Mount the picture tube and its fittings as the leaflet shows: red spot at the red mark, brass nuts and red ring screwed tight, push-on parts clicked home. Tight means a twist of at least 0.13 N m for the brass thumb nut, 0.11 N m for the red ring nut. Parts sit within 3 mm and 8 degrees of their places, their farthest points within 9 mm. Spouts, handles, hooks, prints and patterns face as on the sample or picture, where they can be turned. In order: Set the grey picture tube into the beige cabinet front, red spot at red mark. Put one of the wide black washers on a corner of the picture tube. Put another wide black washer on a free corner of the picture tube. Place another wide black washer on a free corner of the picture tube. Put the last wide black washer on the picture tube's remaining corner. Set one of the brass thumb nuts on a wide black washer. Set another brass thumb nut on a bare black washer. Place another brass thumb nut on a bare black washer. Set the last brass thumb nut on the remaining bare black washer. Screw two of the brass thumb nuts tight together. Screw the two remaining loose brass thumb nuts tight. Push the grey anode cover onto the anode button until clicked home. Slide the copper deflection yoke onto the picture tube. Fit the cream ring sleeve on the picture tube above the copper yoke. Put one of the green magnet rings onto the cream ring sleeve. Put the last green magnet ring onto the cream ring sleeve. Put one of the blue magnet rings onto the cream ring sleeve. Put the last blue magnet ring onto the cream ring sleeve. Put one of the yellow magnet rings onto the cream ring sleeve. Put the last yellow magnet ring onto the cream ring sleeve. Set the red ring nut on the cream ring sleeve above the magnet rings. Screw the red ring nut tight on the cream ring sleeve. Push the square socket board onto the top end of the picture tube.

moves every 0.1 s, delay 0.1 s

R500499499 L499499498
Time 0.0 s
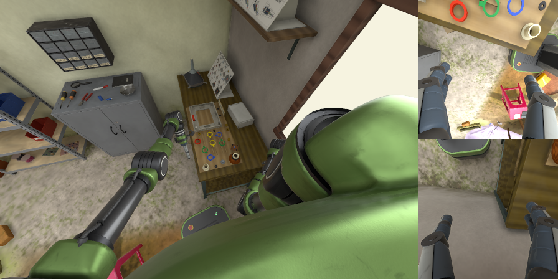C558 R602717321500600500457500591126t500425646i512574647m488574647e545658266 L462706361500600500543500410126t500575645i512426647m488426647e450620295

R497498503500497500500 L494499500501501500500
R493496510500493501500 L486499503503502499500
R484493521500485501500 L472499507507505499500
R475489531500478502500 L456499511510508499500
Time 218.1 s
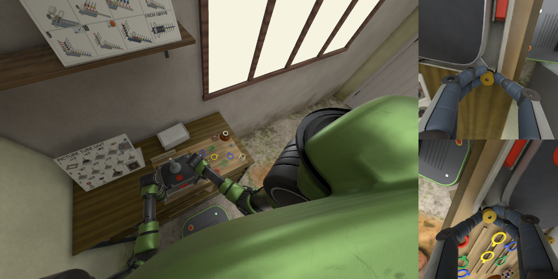C558 R486736322482597515425477561016t500483645i512517647m488514646e545658268 L430736295495597523527523406015t500517645i512489647m488483647e446658217

R497499498500534500500t500508498 L494499499499535501500i500506498m500504498
R498500499500519500500t500509497i500493498m500494498
hold
R498500499500502500500
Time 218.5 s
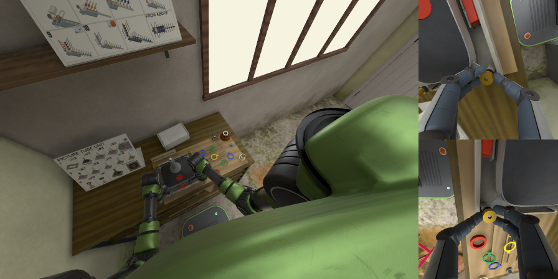C558 R487736322488597519446477581016t500483645i512517647m488515647e545658268 L430736295502598522498522402014t500516645i512488647m488482646e446658218

hold
hold
R498499499500512500500t500512495i500490496m500491496 L495499501501512501500t500487495i500510496m500508498
R497499499501525501500t500513495i500489496m500490496 L494499501501525501500t500485494i500511495m500509497
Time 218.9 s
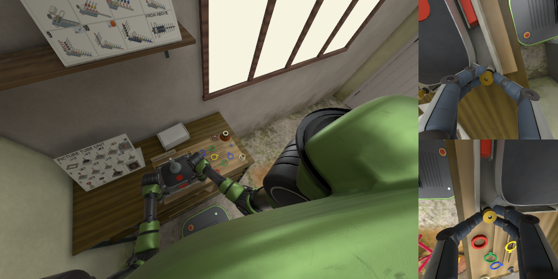C558 R487736321489598519448478583015t500483645i512517647m488514647e545658268 L430736295503598522495522403014t500516645i512488647m488482646e446658218

R496499499501541501500t500513495 L494499501501541501500
R496499499501550501500i500489496 L493499502501550501500
R496499500500551500500 L494499503501551501500
R496499500500545500500 L494499503501546501500
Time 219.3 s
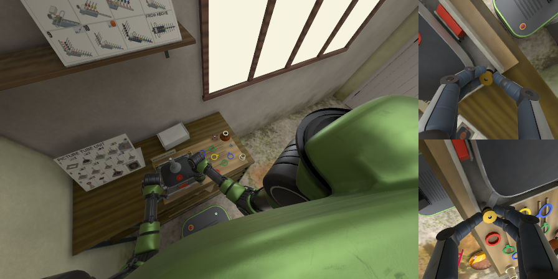C558 R486736322499597523493477597015t500484645i512516647m488514646e546658268 L429736295513597519451523416013t500515645i512488647m488482646e447658217

R497499500500531501500 L495499503501532501500i500512495
hold
R498499501501507501500
hold
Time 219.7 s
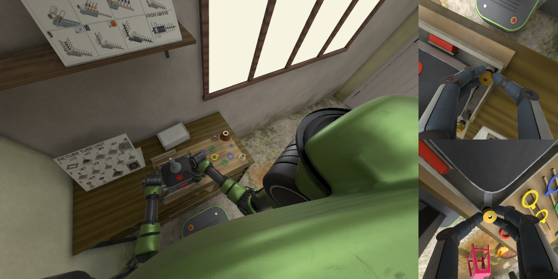C558 R486736321505598522519478596015t500484645i512517647m488514646e546658267 L429736295517597515430523432013t500515645i512487647m488482646e447658216

hold
hold
R498499501501512500500 L497499503501512501500
R497499501501525500500 L497499504501526501500
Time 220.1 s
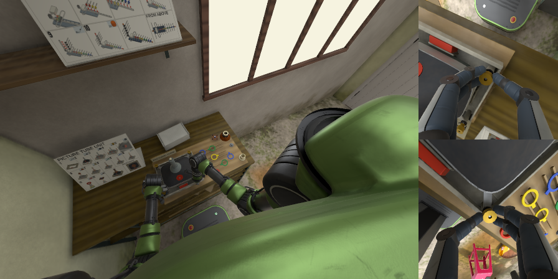C558 R486736321505597522520478595015t500484645i512517647m488514646e546658267 L429736295517597515429523433013t500515645i512487647m488482646e447658216

R496499502501541500500 L496499504502541500500
R496499502501550501500 L497499505502551500500
R497499503501551501500 L497499505501551500500
R497499503501545501500 L498499505501546501500
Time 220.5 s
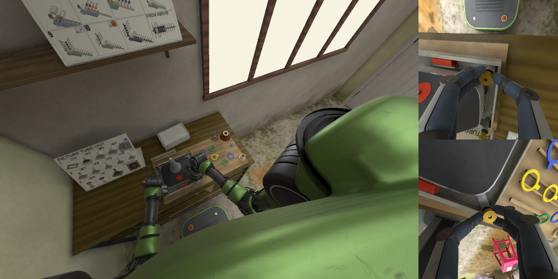C558 R486736322515597517563477574015t500484645i512516647m488514646e548658266 L429736295523597505406524476013t500515645i512487647m488482646e447657215

R498499503501531501500 L499499504501532501500
hold
hold
hold
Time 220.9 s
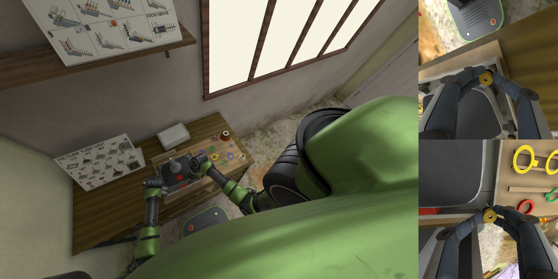C558 R486736322519597512581478555015t500484645i512516647m488515647e549658265 L429736296523597499403523502013t500515645i512487647m488482646e448657214

R500499501501501500500
hold
hold
hold
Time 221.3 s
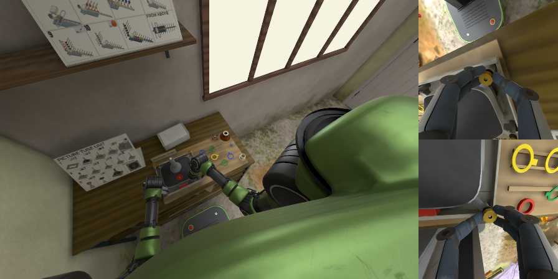C558 R486736322519597512581478554015t500484645i512516647m488515647e549658265 L429736296523597499403523503013t500515645i512487647m488482646e448657213

R500499502501507500500 L500499502501508500500
R499499502501514500500 L500499503501515500500
R499499502501521500500 L500499503501521500500
R500499502501522500500 L500499503501522500500
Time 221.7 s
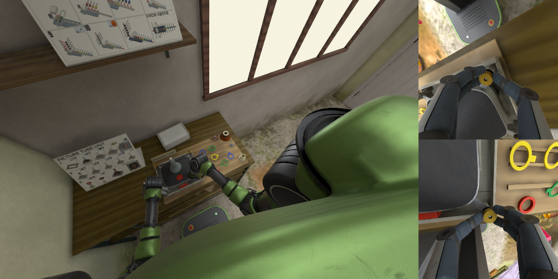C558 R486736322520597510587477544015t500484645i512516647m488515647e549658265 L429736296523597496404523514013t500515645i512487647m488482646e448657213

R500499502501517500500 L500499503501516500500
L500499502501510500500
hold
Rm500488495
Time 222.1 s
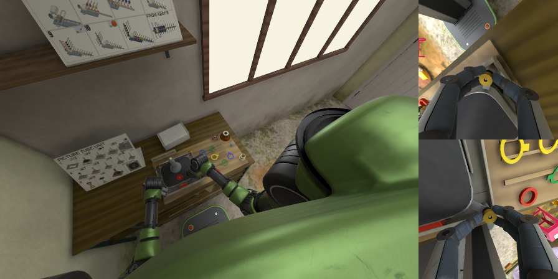C558 R486736322522597507592477531014t500484645i512515646m488515647e550658265 L429737296522597493406523527013t500514645i512487647m488481646e448657213

hold
hold
R500499500500507500500 L501498502501508500500
R500499500500515500500 L501499503501515500500
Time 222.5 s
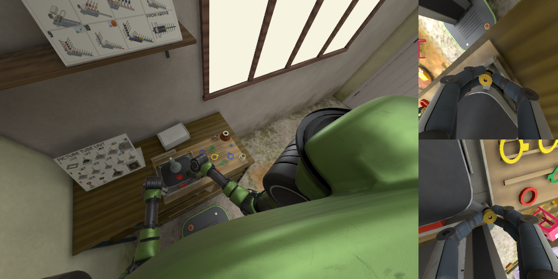C558 R486736322522597507593477530014t500484645i512515646m488515647e550658265 L429736296522597493407523529013t500514645i512487647m488481646e448657212

R500499501500521500500 L501499503501521500500
R501499501500522500500 L502499503501522500500
R501499500501516500500 L502498503501516500500
L502498502501510500500t500488495i500510496m500511496
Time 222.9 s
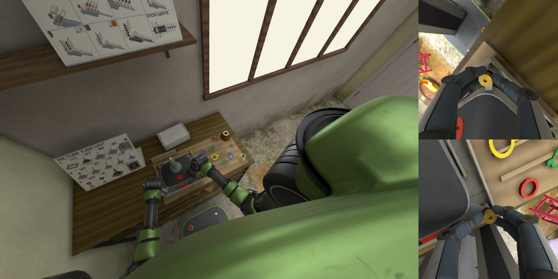C558 R486736322523597502597477511013t500484644i512514646m488515647e550658264 L429737296520597489414523546011t500514644i512490646m488482646e448657212

hold
R501499499500502500500
Ri500493497m500487495
hold
R501499499500505500500 Li500508497
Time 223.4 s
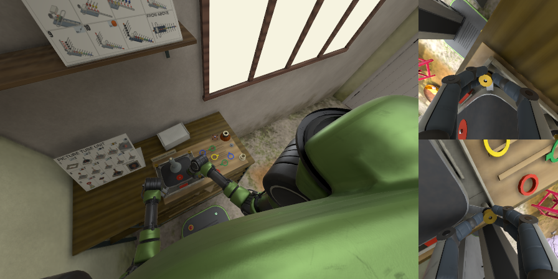C558 R486736322523597502597477506013t500484644i512514646m488515647e551657264 L429737296519597488417523551011t500514644i512491646m488482646e449657211

R501499500500511500500
R501499500500518500500
R501499500501522500500
R501499500501520500500
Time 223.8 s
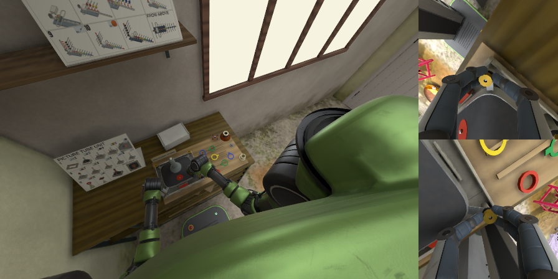C558 R486736322523597499597477498013t500485644i512514646m488515647e551657264 L429737296519597488417523551011t500514644i512491646m488482646e449657211

hold
hold
R501500498
R501500498500502500500i500495498m500485494
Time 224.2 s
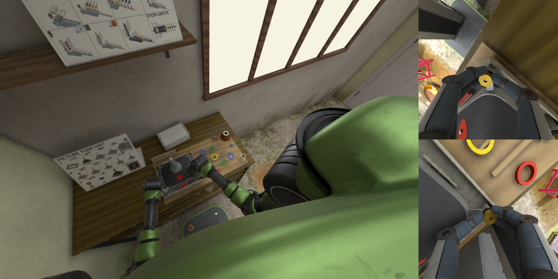C558 R486736323522597496596477482013t500484644i512513646m488516647e551657263 L429737296519597488417523551011t500514644i512491646m488482646e449657211

hold
Rt500509497i500496499m500488496 Lt500491497i500506498m500508498
Rt500503499i500499500m500496499 Lt500497499i500502499m500503499
Rt500499500i500501500m500501500 Lt500501500i500499500m500499500
Rt500498500i500502500m500502500 Lt500502500i500498500m500498500
Rt500497500i500504500m500502500 Lt500503500i500497500m500497500
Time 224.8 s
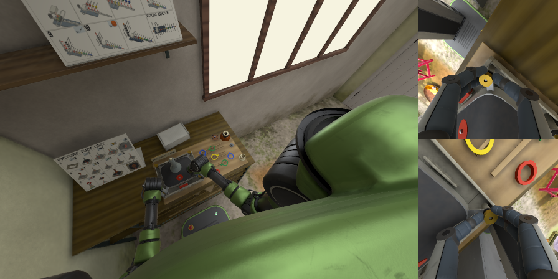C558 R486736323522597496596478481015t500484645i512514646m488518648e551657263 L429737296519597488417523551013t500515645i512490646m488481646e449657211

Rt500496500i500505500m500503499 Lt500504500i500496500m500496500
Rt500495500i500509500m500504499 Lt500506500i500488500m500495500
Ri500510501m500503499 Lt500506500i500487500m500498500
Rt500497501i500510502 Lt500504500i500487500m500501500
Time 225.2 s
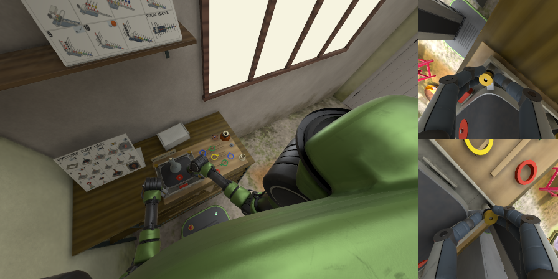C558 R486736323522597496595478481023t500479645i512517645m488521647e551657263 L429736296519597488417523551022t500520645i512485646m488477646e449657211

Ri500503501 Li500496500
Rt500498501i500499500 Li500501500
hold
Rt500497501
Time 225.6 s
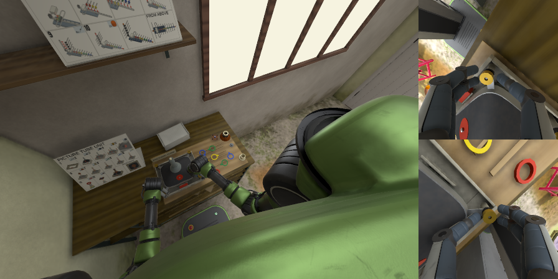C558 R486736323522597496595477481029t500478645i512524647m488523646e551657264 L429736296519597488417523552031t500524645i512475646m488477646e448657212

hold
hold
R501500498500488500500m500499500 L501500499500491500500
R501500498500474500500t500496501 L501500499500482500500
R501500497500457500500 L501499499500469500500
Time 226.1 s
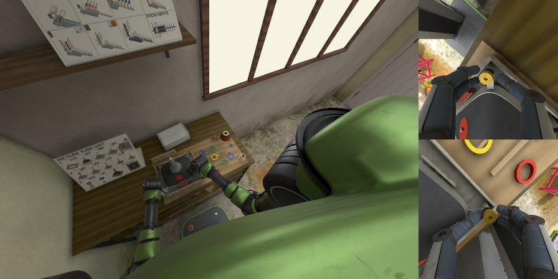C558 R486736323522597496596478483029t500477645i512523646m488523646e551657264 L429736296520597489416523550030t500524645i512477646m488478646e448657212

R501500496500445500500 L501499499500461500500
R501500495500442500500 L501499498500459500500
R501501496499447500500 L502500498500463500500
R500500497499463500500t500501500 L501499498500475500500
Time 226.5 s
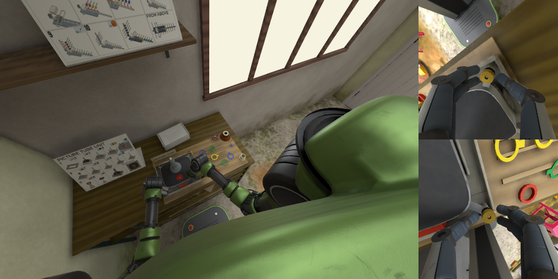C558 R486736322521597510589477539031t500474646i512523646m488522646e550658264 L429736296523597498403523511030t500524645i512477646m488478646e448657213

L501499499500486500500
Rt500502499
hold
hold
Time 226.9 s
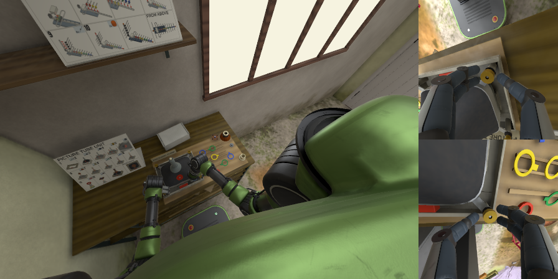C558 R486736321518597514577477560030t500476646i512523646m488522646e549658265 L429736296523597502403523494030t500524645i512477646m488478646e448657214

hold
Rt500504500i500496500m500496500 Lt500496500i500504500m500505500
hold
Rt500504500i500496500m500496500 Lm500505500
Rt500504500i500496500m500495500 Lt500496500i500504500m500505500
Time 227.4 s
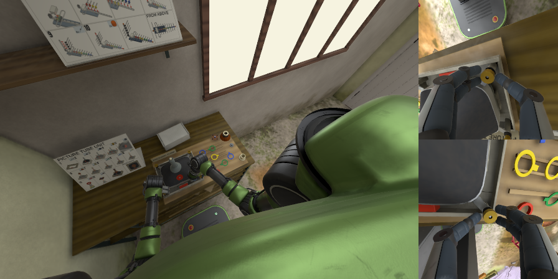C558 R486736321518597514577477560022t500480645i512519646m488519646e549658265 L429736296523597502403523494022t500520645i512481646m488482646e448657214

Rt500504500i500495500 Lm500505500
Rt500504500i500501500m500495500 Lt500496500i500504500m500505500
Rt500502500i500501500m500501500 Lt500501500i500499500m500505500
Rt500505498i500495498m500496498 Lt500498499i500501499m500502499
Rt500509496i500490497m500492497 Lt500492497i500506498m500506497
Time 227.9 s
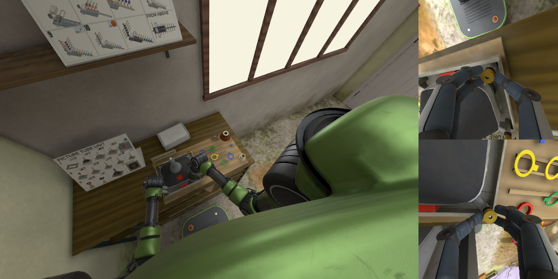C558 R486736321518597514577477560017t500484645i512518646m488516646e549658265 L429736296523597502403523494018t500519645i512482646m488487647e448657214

Rt500506498i500493498m500494498 Lt500486495i500510497m500509496
Rt500507498i500493498m500493498 Lt500489496i500508498m500508497
Rt500508497i500492498m500492498
Rt500509496m500492497
Rt500510496i500491497m500491497 Lm500508497
R500499500500505500500 L501500499500505500500t500489496i500508497
R500499500501514500500t500509497 L501500500500514500500m500509497
R500499500501523500500 L501499500500523500500
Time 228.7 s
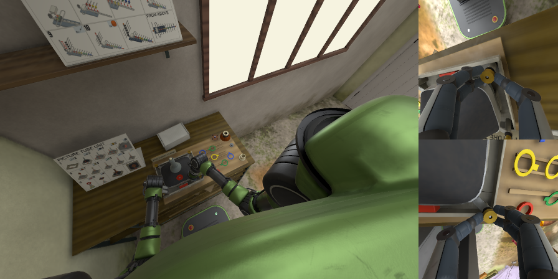C558 R486736321518597513578477558015t500484644i512517646m488515646e549658265 L429736296523597501403523496015t500517645i512484646m488487646e448657214

R500499500501529500500t500511496i500490497m500490497 L501499500500529500500
R500499501500526500500t500513495i500489497m500488496 L501499500500526500500t500487495i500509497m500509496
Rt500514494i500488496m500487495 Lt500486494i500510496m500509496
Lm500509496
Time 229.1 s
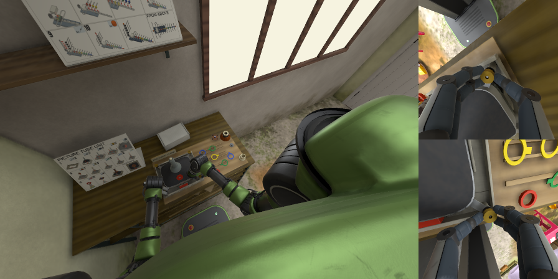C558 R486736322522597508591477535015t500484645i512516647m488515647e550658264 L430736297522597494406523523014t500517644i512484646m488489646e448657213

hold
L501499499501502500500
hold
hold
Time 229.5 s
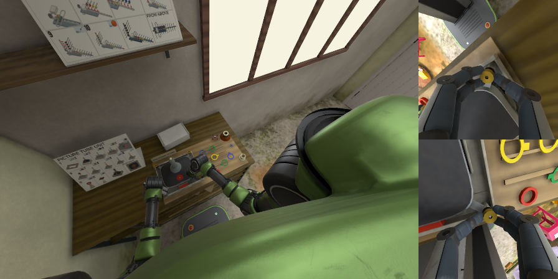C558 R486736322522597507592477531014t500484645i512516646m488515647e550657264 L430736297522597494406523527013t500517644i512484646m488489646e448657212

hold
R501499500501508500500 L501499499500508500500
R501499500501515500500 L501499500500515500500
R501499500501521500500 L501499500500521500500
R501499500500522500500 L501499500500523500500
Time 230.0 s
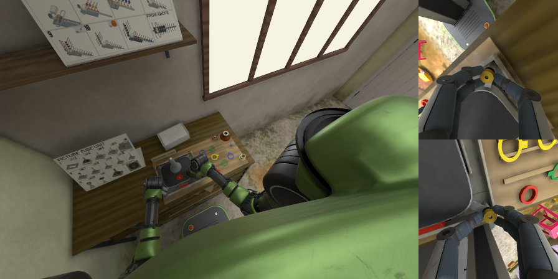C558 R486736322522597506594477525014t500484645i512515646m488515647e550657264 L430736297522597493408523532013t500517644i512484646m488489646e448657212

R501499499500517501500 L501499499500517500500t500487495i500512496
Ri500492497m500486494
Li500514495m500506498
hold
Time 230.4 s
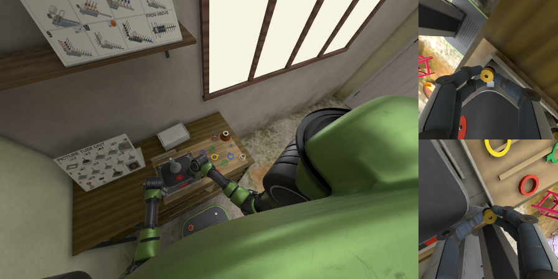C558 R486736322522598501597478506013t500485644i512514646m488515647e551657263 L430736297520597488416523550012t500516644i512482646m488491645e448657211

hold
Rt500510496i500495498m500489496 L500499497500501500500t500491497i500511496m500504498
Rt500503499i500498500m500496499 Lt500497499i500504499m500501499
Rt500499500i500501500m500501500 Lt500501500i500499500m500499500
Rt500498500i500502500m500502500 Lt500502500i500498500m500498500
Rt500497500i500504500m500503500 Lt500503500i500497500m500496500
Rt500496500i500505500m500504500 Lt500503500i500496500m500495500
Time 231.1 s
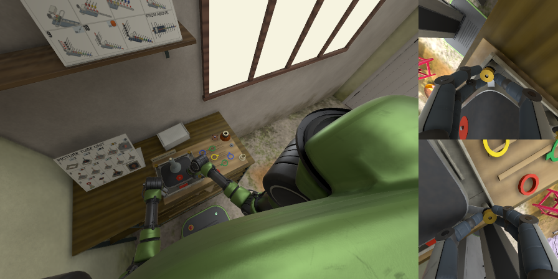C558 R486736322522598501597478505017t500482645i512515646m488518647e551657263 L430736297520597488417523551016t500518644i512481646m488490645e448657211

Rt500494500i500508500m500505499 Lt500503500i500497500m500495500
Rt500496500i500507500 Lt500500499i500499500m500494501
Rt500498501i500504501m500502500 Lt500499500m500494501
Li500501500m500494501
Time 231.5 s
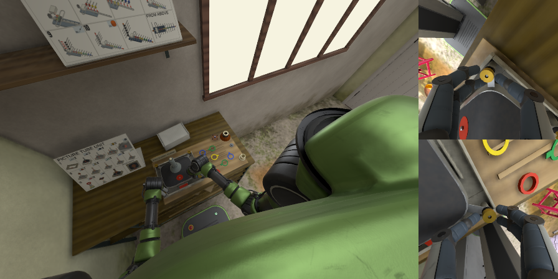C558 R486736322522598501597478505029t500477645i512523647m488523647e551657263 L430736297520597488417523551020t500520644i512478646m488488644e448657211

Lm500494501
R500500499i500499500 Lm500494502
Rt500499500 Lm500494502
Lm500497501
Lm500502500
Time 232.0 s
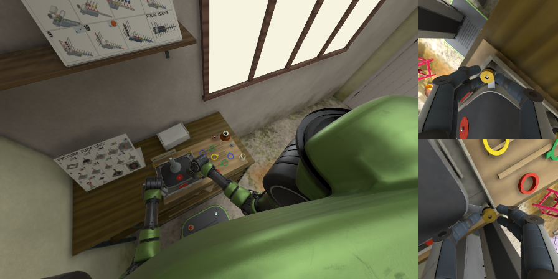C558 R486736322522598501597478505029t500477645i512523647m488523647e551657264 L430736297520597488417523551023t500520644i512478646m488482646e448657212

Lm500503499
Lm500503499
Lt500500499m500502499
Rt500498501
Lm500502500
hold
Lm500502500
Lt500500501m500503499
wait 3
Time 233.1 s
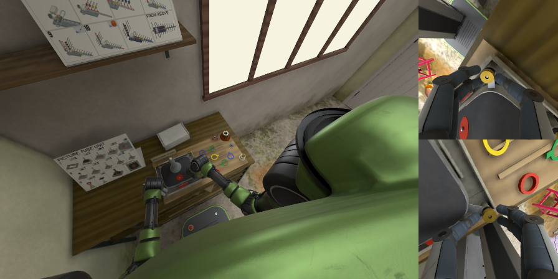C558 R486736322522598501597478505030t500476645i512523647m488523647e551657264 L429736297520597488417523551021t500520644i512478646m488485645e448657212

hold
Lm500503499
Rt500497501
hold
hold
Rt500497500
hold
Lm500504498
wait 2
Rt500498501 Lt500504500i500497500m500494499
Lt500506501i500496500m500491500
Rt500499501 Lt500506501m500489501
Lm500493502
hold
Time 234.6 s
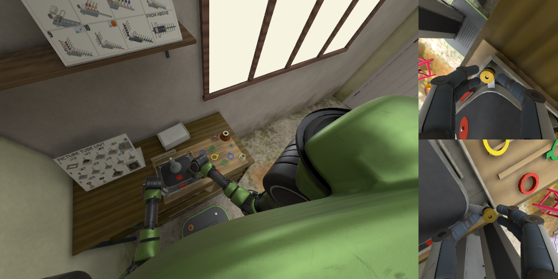C558 R486736322522598501597478505029t500476646i512523647m488523647e551657264 L429736297520597488417523551033t500526645i512475646m488476645e448657212

hold
R499492499 L499492500
R496483501500499499500 L497483502500499500500
R490472508500494499500 L492473509500494500500
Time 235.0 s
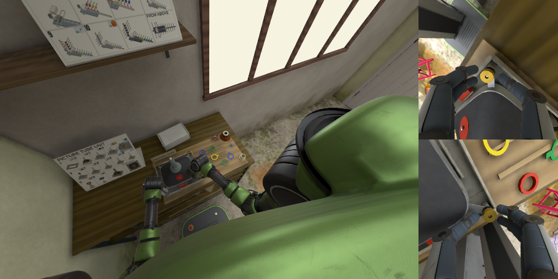C558 R485735322522598501597478505030t500475646i512523647m488523647e551657264 L429735297520597488417523551035t500526645i512475646m488474647e448657212

R484468518500487499500t500501500 L487469517500487500500
R478472535500477500500 L481473529500476500500
R474480550500467500500 L478481538500467500500
R472486560500461500500 L476487544500461500500
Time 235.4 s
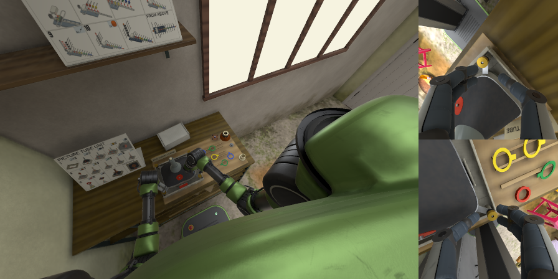C558 R480726329522597505595477521030t500476646i512523647m488523647e546658268 L425726304521597492410523537035t500526645i512475646m488474647e447658216

R470489564500457500500 L475491547500458500500
R470490564500456500500 L475492547500458501500
R471492562500457500500 L475492547500457501500
R475498558500460500500 L475492546500457501500
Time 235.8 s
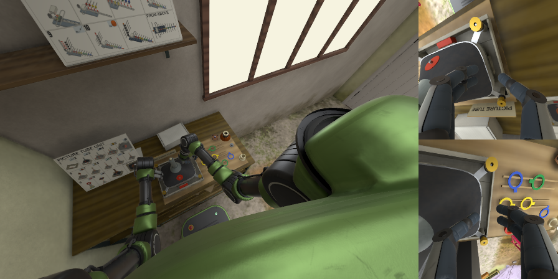C558 R471723349518597515575477561030t500476646i512523647m488523647e532655284 L418724318523597502403523493035t500526645i512475646m488474647e444657232

R480505551500465500500 L476493546500458500500
R487511537500475500500 L479499545500461500500
R494514522 L482507542500465500500
R499512509500494500500 L489513530500475500500
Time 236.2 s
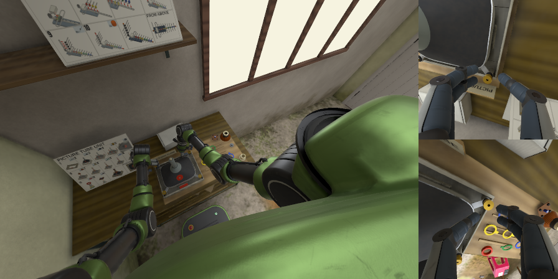C558 R465726366512597520547477585030t500476646i512523647m488523647e519645303 L410723335520597513419523447035t500526645i512475646m488474647e437650255

R501507503 L496514517
R501503500 L500511506
L501507501
L501503500
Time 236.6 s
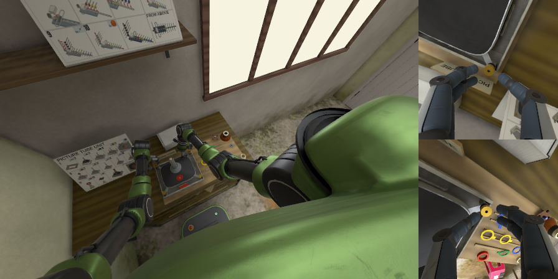C558 R465728367511597520546477586030t500476646i512523647m488523647e517644305 L408727340518597515426523437035t500526645i512475646m488474647e435647261

hold
hold
hold
hold
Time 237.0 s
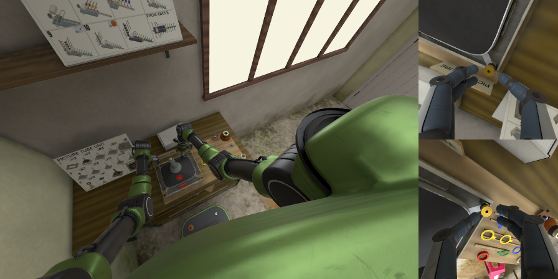C558 R465728367511597520546477586030t500476646i512523647m488523647e517644305 L408728340518597515426523437035t500526645i512475646m488474647e435647262

hold
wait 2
Lt500497500i500503500m500503500
Lt500496499m500503499
Lt500498500m500503500
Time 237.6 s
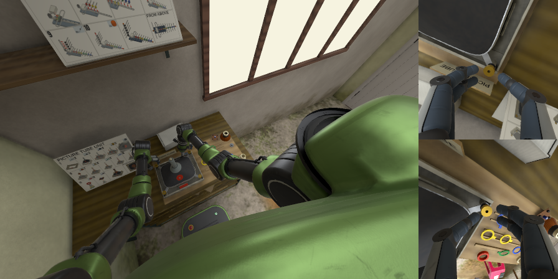C558 R465728367511597520546477586030t500476646i512523647m488523647e517644305 L408728340518597515426523437033t500525645i512476646m488475646e435647262

Lt500495499i500504499m500504499
Lt500500501i500501500m500501500
hold
Li500499501m500499501
Lt500501500
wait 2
R502504498 L501504501
R503509498 L501510502500499501500
